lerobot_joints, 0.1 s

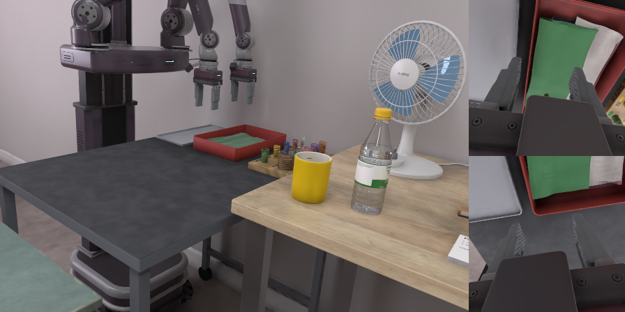R joints -45 47 0 112 1 20 -47, 336 84 166, 0 0 -100, 100 2 0, 63. L joints 20 5 59 98 -1 17 72, 333 292 165, 1 1 -100, 100 1 1, 63. Torso joints 819. Base. Camera 1286 -960 421, -58 75 -30, 78 63 7
{"right_j1.pos": -44.5, "right_j2.pos": 47.4, "right_j3.pos": 0.0, "right_j4.pos": 112.1, "right_j5.pos": 0.5, "right_j6.pos": 20.2, "right_j7.pos": -47.3, "right_grip.pos": 67, "left_j1.pos": 20.1, "left_j2.pos": 5.2, "left_j3.pos": 59.3, "left_j4.pos": 98.0, "left_j5.pos": -1.0, "left_j6.pos": 17.0, "left_j7.pos": 71.5, "left_grip.pos": 67, "t1.pos": 818.9, "forward.pos": 0.0, "left.pos": 0.0, "turn_left.pos": 0.0}

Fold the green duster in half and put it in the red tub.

{"right_j1.pos": -40.3, "right_j2.pos": 40.6, "right_j3.pos": 1.3, "right_j4.pos": 119.4, "right_j5.pos": 0.2, "right_j6.pos": 18.8, "right_j7.pos": -51.2, "right_grip.pos": 73, "left_j1.pos": 16.2, "left_j2.pos": -0.5, "left_j3.pos": 58.2, "left_j4.pos": 103.1, "left_j5.pos": -0.9, "left_j6.pos": 18.7, "left_j7.pos": 75.2, "left_grip.pos": 73, "t1.pos": 818.8, "forward.pos": 0.0, "left.pos": 0.0, "turn_left.pos": 0.0}
